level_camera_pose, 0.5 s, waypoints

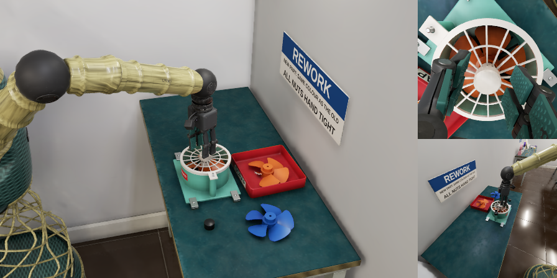R -20 883 1202, 0 100 0, -66 0 75, 50. Camera 1025, 0 58 82, 100 0 0
R495721551500600500434500575050

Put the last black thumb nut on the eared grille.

R499726515500600500404500526050
